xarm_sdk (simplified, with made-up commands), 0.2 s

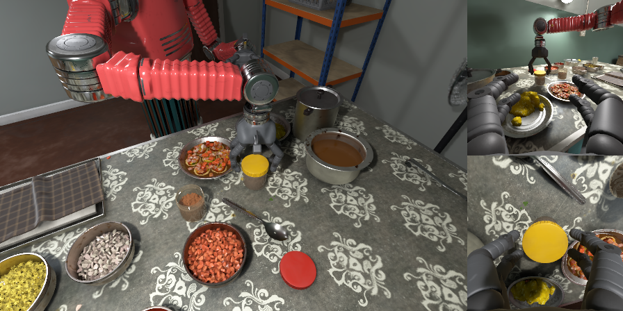R 538 -410 84, 0 0 -100, -95 -31 0, 78, tips 19 -47 146, 18 46 146, -18 47 146, -18 -46 146. L 405 -74 177, 29 -96 0, -96 -29 0, 84, tips 18 50 146, 18 -50 147, -18 -50 146, -18 50 147. Camera 645 -842 545, -26 67 -70, 94 33 -4
right.set_servo_cartesian([537.8, -410.1, 84.0, -179.9, 0.1, -72.2])
right.set_gripper_position(523)
right.move_thumb(18.8, -47.1, 146.0)
right.move_index(18.4, 46.5, 146.4)
right.move_middle(-18.4, 46.6, 146.5)
right.move_ring(-18.4, -46.3, 146.5)
left.set_servo_cartesian([404.8, -73.8, 176.8, 154.2, -89.8, -47.3])
left.set_gripper_position(565)
left.move_thumb(18.4, 49.8, 146.4)
left.move_index(18.4, -50.0, 146.5)
left.move_middle(-18.4, -50.1, 146.2)
left.move_ring(-18.4, 50.2, 146.6)

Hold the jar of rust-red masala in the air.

right.set_servo_cartesian([531.2, -416.9, 100.6, -179.9, -1.0, -70.7])
right.set_gripper_position(621)
right.move_thumb(18.8, -53.9, 146.0)
right.move_index(18.4, 53.6, 146.1)
right.move_middle(-18.4, 54.0, 146.2)
right.move_ring(-18.4, -53.4, 146.4)
left.set_servo_cartesian([404.4, -73.7, 176.9, 156.4, -89.8, -49.5])
left.move_thumb(18.4, 49.6, 146.4)
left.move_index(18.4, -49.9, 146.6)
left.move_middle(-18.4, -49.8, 146.2)
left.move_ring(-18.4, 49.8, 146.6)
